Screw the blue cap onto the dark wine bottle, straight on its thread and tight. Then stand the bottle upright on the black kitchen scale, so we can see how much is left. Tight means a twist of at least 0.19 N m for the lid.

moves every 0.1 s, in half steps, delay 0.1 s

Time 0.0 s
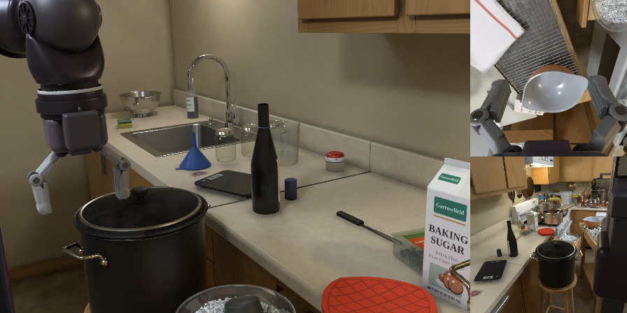C516 R460550381500600501588500547070e441501398

hold
R502500506500496500500
R505500516500492500500
R509500535498482498500
R514500557496470496500
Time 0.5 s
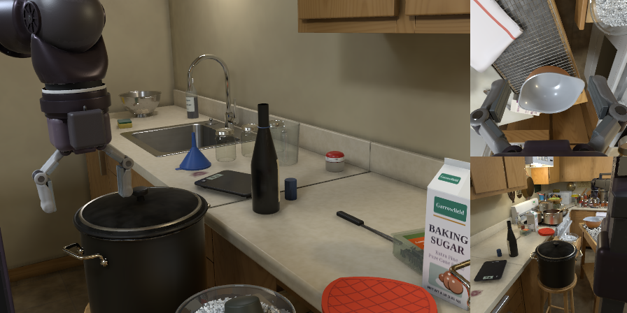C516 R460550383500600500586500551070e441501399

R522498583491456491500
R530496604485442485500
R533494616476434480500
R531488618468432474500
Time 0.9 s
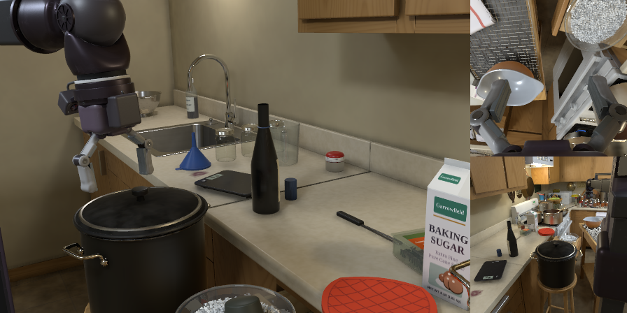C516 R466550402510599493562500579070e441501417

R529480616464432471500
R529472616459434467500
R531464614455436467500
R529458614452436470500
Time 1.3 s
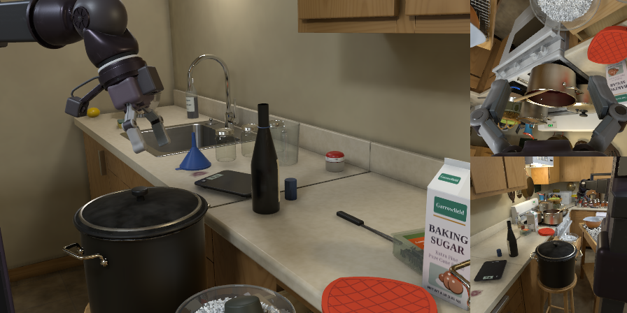C516 R473545427538590477518517597070e433501448

R529456614452438474500
R529456614450440480500
R529464614453440487500
R527476616454440497500
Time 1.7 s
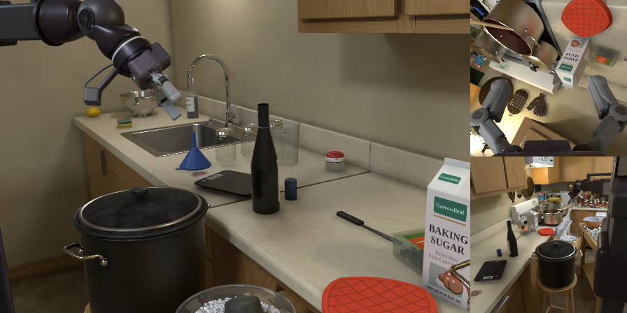C516 R479536452564572471481551584070e425501474

R527488618454438505500
R529496620457438511500
R529500622457440513500
R529500622455440511500
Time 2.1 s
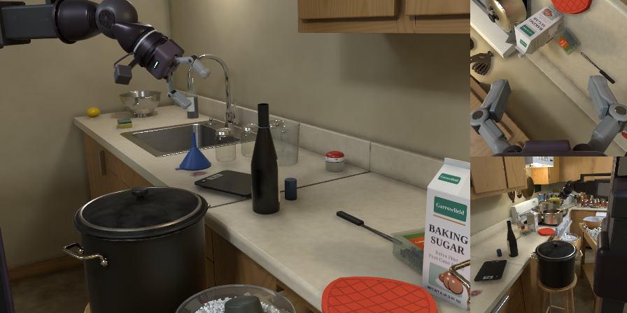C516 R485534478571567479447571546070e425501493

R529500620455438509500
R529500620454438507500
R531500620454440507500
R531500620450442508500
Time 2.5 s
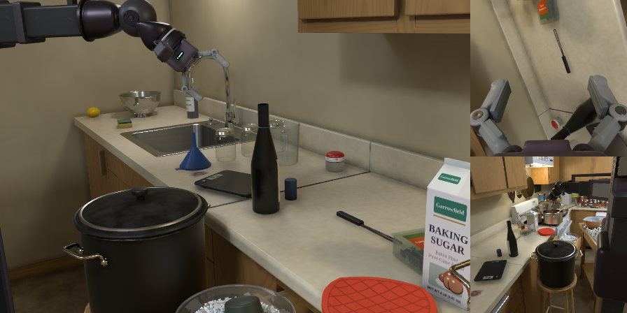C516 R491534505574567489432573492070e429501511

R529502616442448508500
R528500610431458511500
R528500606425464516500
R528500608423464520500
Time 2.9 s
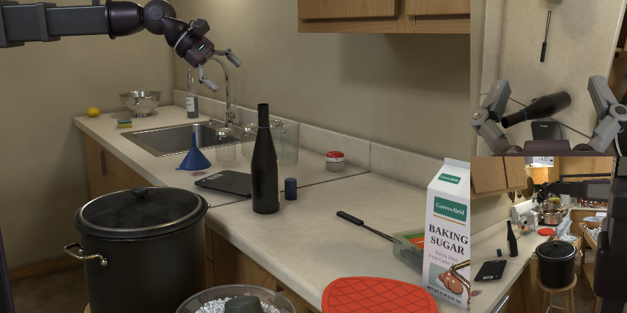C516 R498534529572567484439550439070e436501533

R528498612433460521500
R529498616445454518500
R527500614463450511500
R524502608480446505500
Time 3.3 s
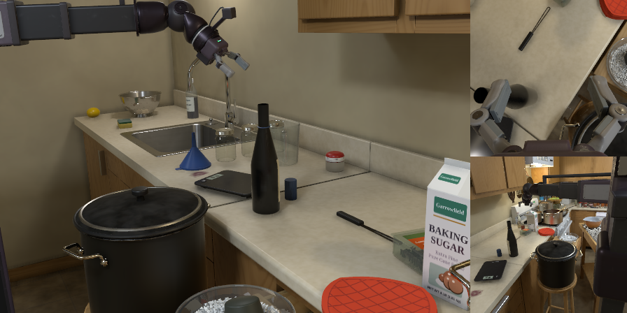C516 R504534554570567475461506408070e444501558

R521500593492450503500
R518498573498458500500
R512498553502470500500
R507500534504480500500
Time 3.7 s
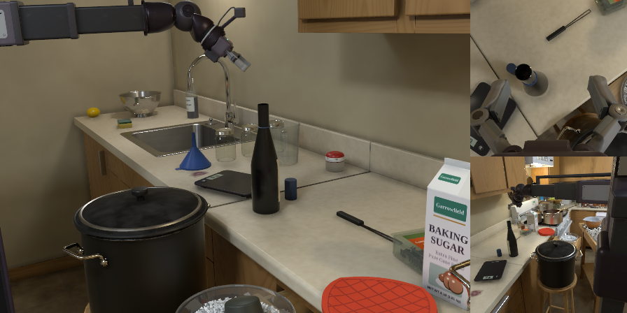C516 R508534573574567494493499400070e447501569

R503500516
R500500504502496500500
hold
hold
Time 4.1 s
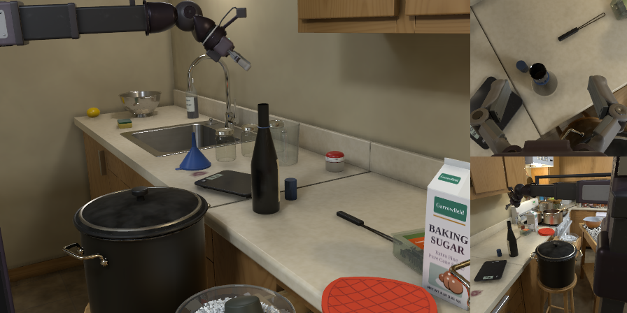C516 R509534576574567500500500400070e448501570

hold
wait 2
R500510498e500510500
R500524500e500526500
R502540500e502538502
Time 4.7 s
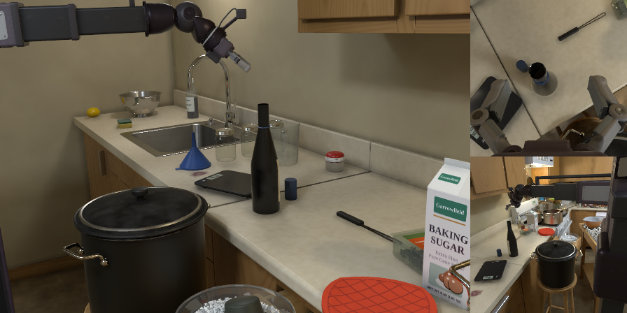C516 R509535576574567500500501400070e448502569

R502552500e504544502
R500558500e506546502
R500554500e502544502
R500550500e500544500
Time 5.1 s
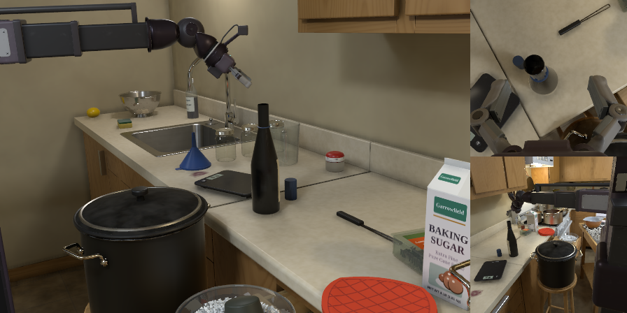C516 R509546576573568500500501400070e448511569

R500552498e500544500
R500552498e500544500
R500550500e500544500
R500540500e496544500
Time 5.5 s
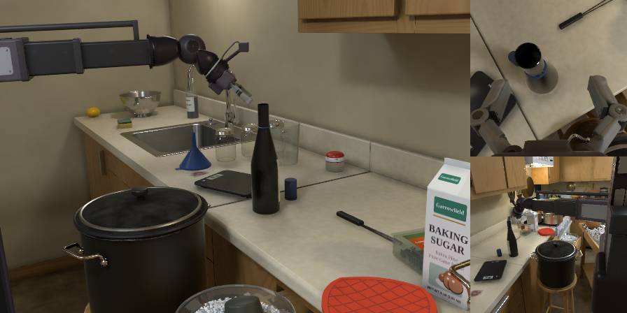C516 R509555576573568500500501400070e449521569

R500524500e494530500
hold
hold
hold
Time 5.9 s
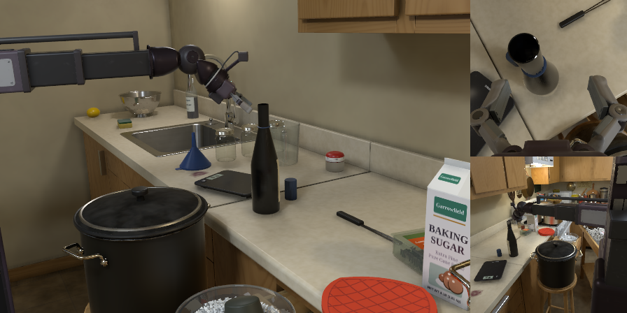C516 R509560576574567500500501400070e448527569

hold
R504504506500500504500
R509510511501500508500
R519520519499498516500
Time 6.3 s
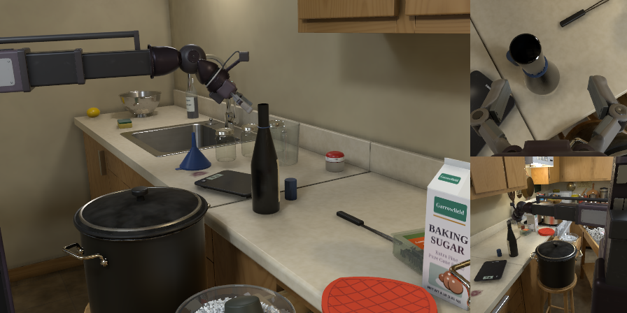C516 R509560577573568501500501400070e449527570

R528528524500498524500
R532528520500498526500
R531524512500498522481
R522516504499500516500
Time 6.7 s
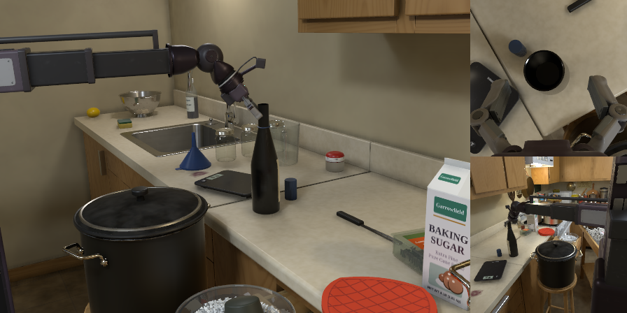C516 R515566581561579501501501400070e459527573

R514510501499500510500
hold
hold
hold
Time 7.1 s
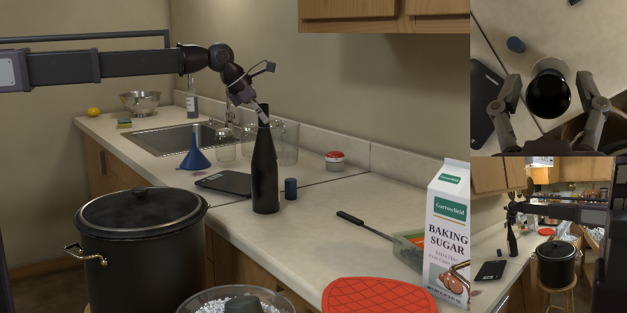C516 R518568582556583501502500400051e466527574

R500500500500500500460
R500500500500500500460
R500500500500500500460
R500500500500500500460
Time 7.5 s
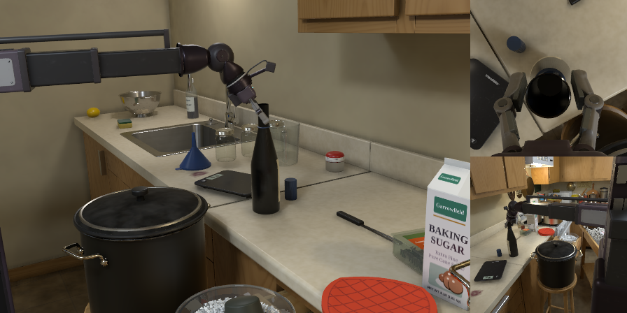C516 R518568582556583501502500400036e466527574

R500500500500500500470
hold
hold
hold
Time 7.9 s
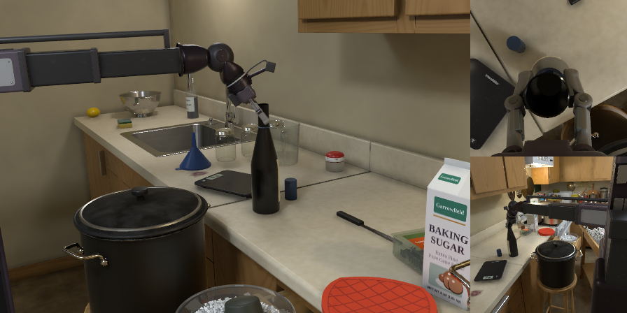C516 R518567581556583501501500400028e466527574

R500496500
R500488500e500488500
R500480500e500482500
R498480498e500484498
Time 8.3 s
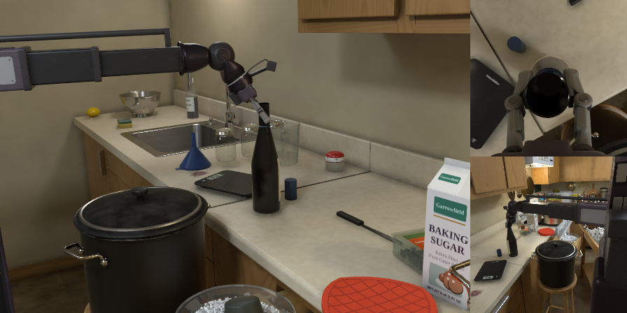C516 R518566582556583501502500400028e466526574

R496484498
hold
hold
hold
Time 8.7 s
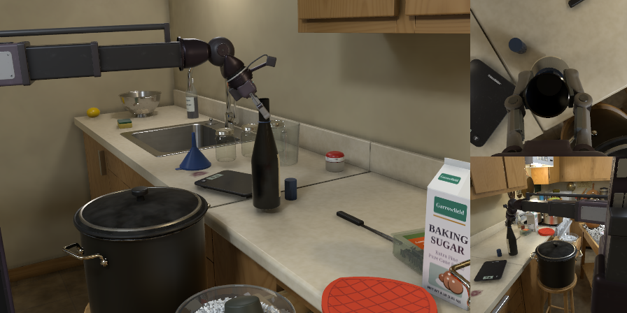C516 R518564582556583501502500400028e466523574

R493498490500502500500
R491498481
R488498469500504500500
R487498461
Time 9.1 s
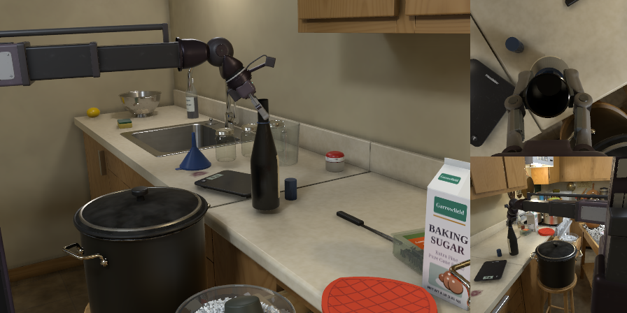C516 R517564579556583500500500400028e465523573

R487498467500504500500
R492498479
R495498490
hold
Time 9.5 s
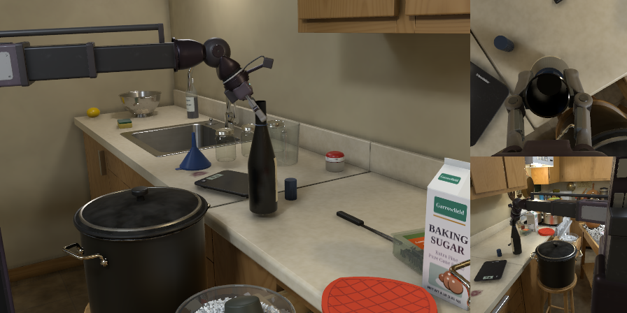C516 R516564573556583499498500400028e463523568

hold
hold
hold
R496502500e494510500
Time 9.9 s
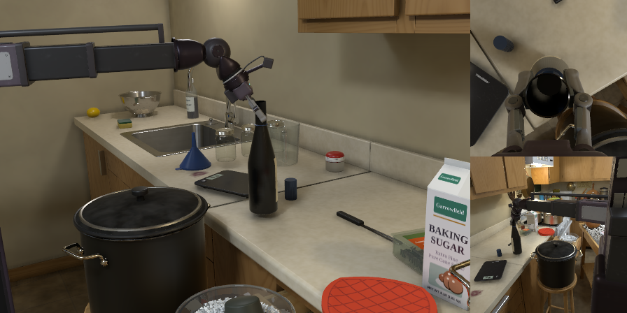C516 R516564573556583499498500400028e463523567

R496510500e494520502
R498518500e494526500
R498516500e496524500
Re500514500
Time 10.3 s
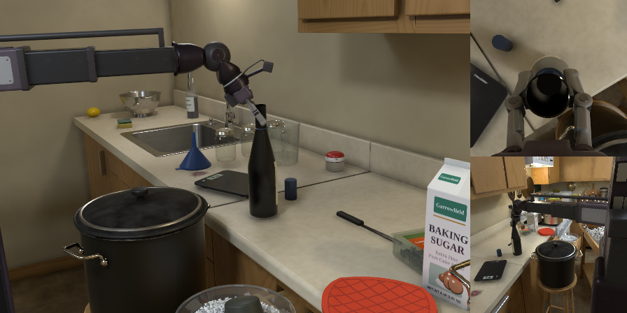C516 R516567573556583499498500400028e463526568

hold
hold
hold
hold
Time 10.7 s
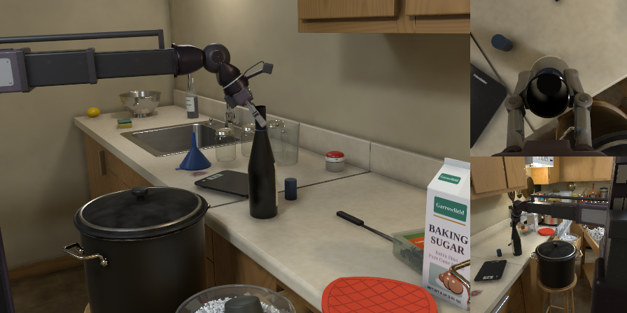C516 R515567573556583499498500400028e463527568

R498500498e496506498
R498502498e496508498
Re500508500
R500502500500500500500
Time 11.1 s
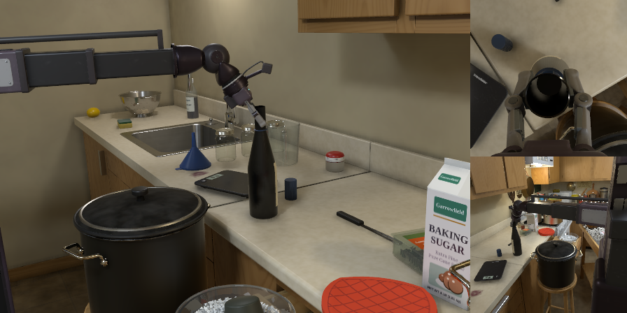C516 R515567573556583499498500400028e463527568

hold
hold
R502508498500500502524
hold
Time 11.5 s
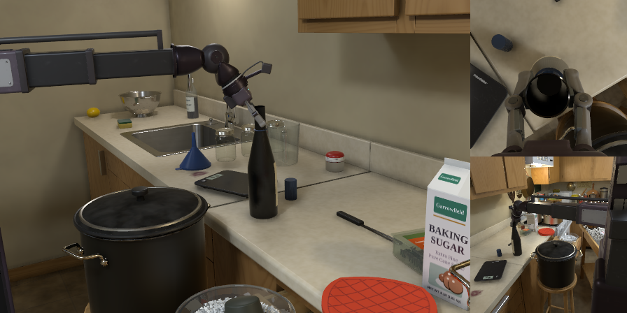C516 R515567573557582499498500400028e463527568

hold
R500498500
hold
hold
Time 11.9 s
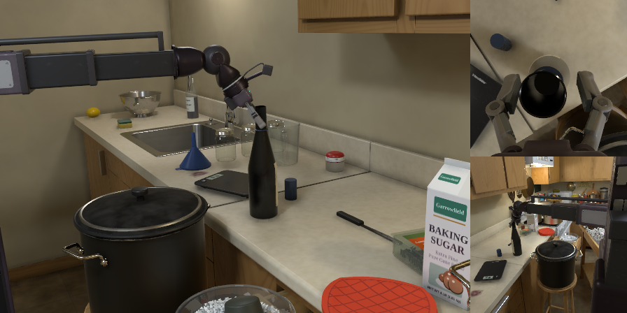C516 R515568573556583499498500400052e463528567

R500500500500500500518
R492498501
R482498503
R465498515500498498500
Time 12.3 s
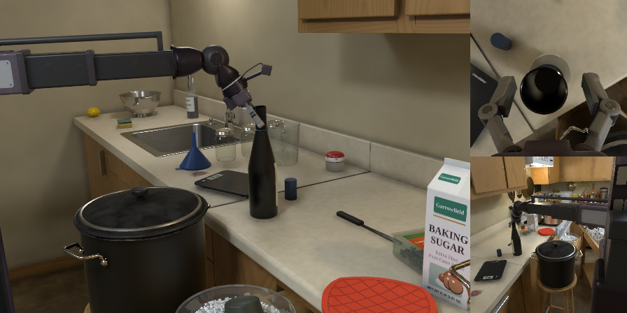C516 R514568573556583499498500400065e463528568

R450498530500494498500
R456496555500492498500
R476496580500488498500
R509498588500488498500
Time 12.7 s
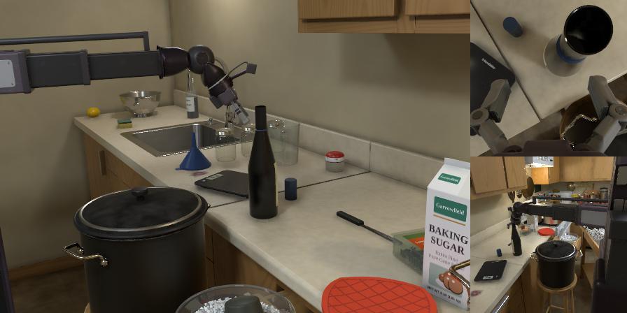C516 R506568582557582502502500400070e454528573

R538498583502490498500
R561498570502494498500
R576498554500496498500
R579498536
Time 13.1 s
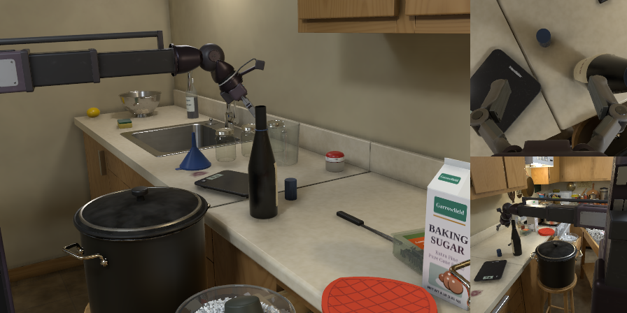C516 R515567599559581505509500400070e460528586

R574498521
R555498508502500498500
R534498501
R516498499
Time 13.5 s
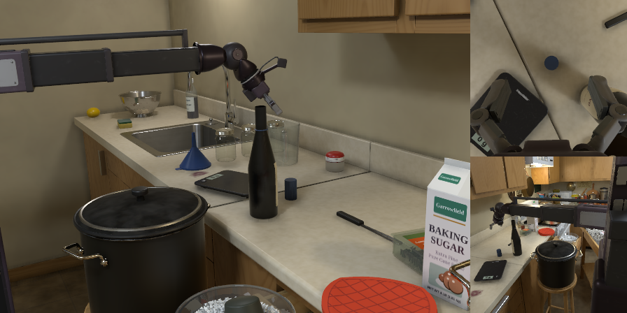C516 R529567603559580506509501400070e475528591

R506498500500502500500
hold
R500500500500500500500
hold
R500500498
R500504498
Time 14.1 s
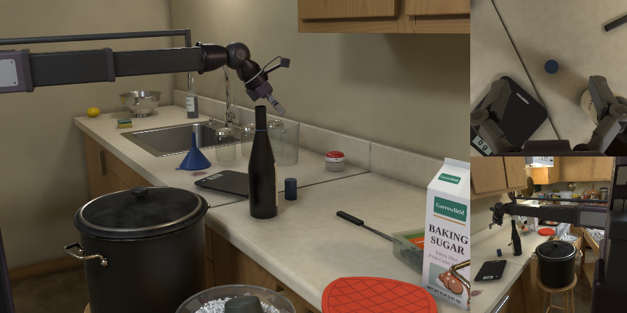C516 R530567603559580506509501400070e477528592

R500512500e500514500
R500524500e500524500
R500536500e500536500
R500546500e502542500
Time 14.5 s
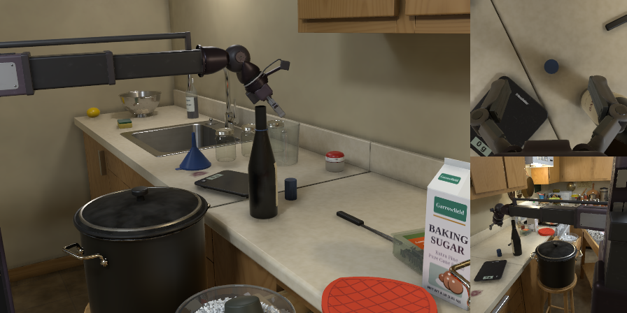C516 R530570603559580506509501400070e477531591

R500554500e504544502
R500556500e506544502
R500556498e504544500
R500556498e504544500
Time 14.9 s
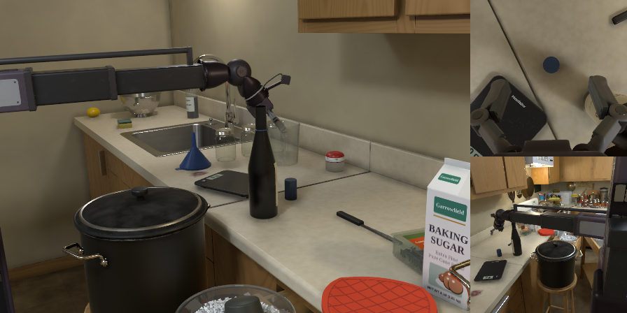C516 R530580603558581506509501400070e478540592

R500554500e502544500
R500552500e500544500
R500550500e500544500
R500554500e502544500
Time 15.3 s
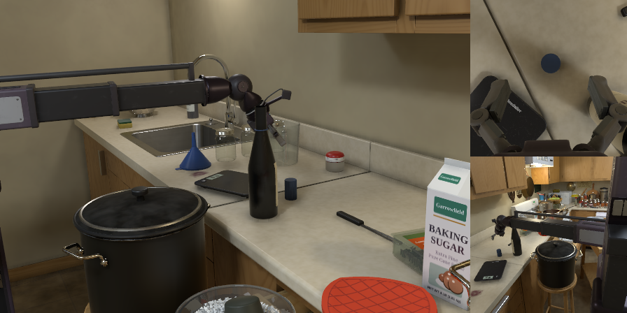C516 R530590603558581506509501400070e478550591

R500552500e502544500
R500554500e502544500
R500554498e502544500
R500552500e500544500
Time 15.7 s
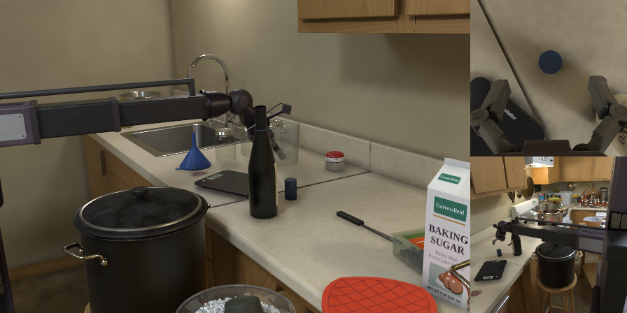C516 R530600603558581506509501400070e478560592

R500554500e500544500
R500552500e500544500
R500550498e500544500
R500542498e496544500
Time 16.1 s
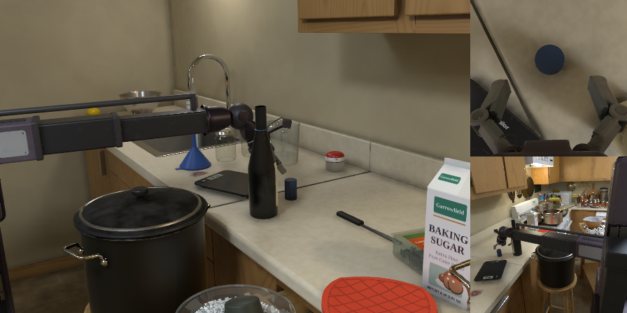C516 R530610603558581506509501400070e478570592

R500530500e496534500
R500514500e498516500
R500502500
hold
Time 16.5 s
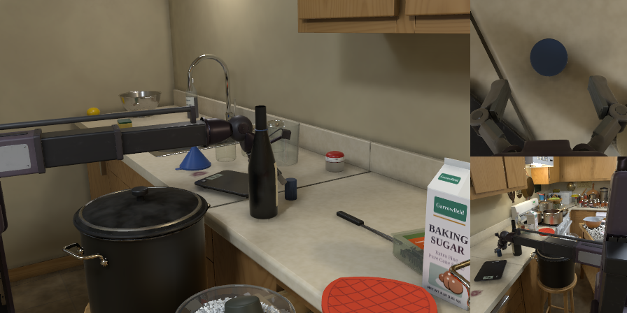C516 R530617603559580506509501400070e477577591

hold
hold
R500506500498500506500
R502514500499500514500
R510524499498500524500
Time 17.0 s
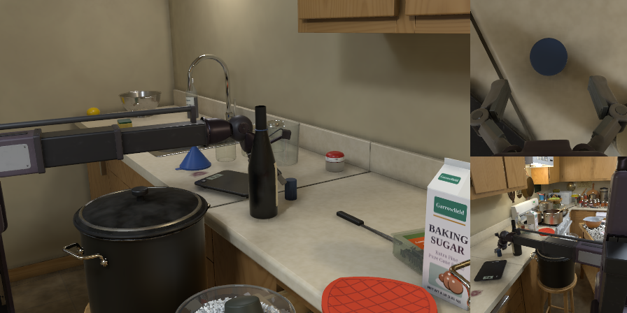C516 R530617603558581505509500400070e478577592

R516528499496500532500
R520528500497502538500
R522524502497502540500
R522520502497500540500
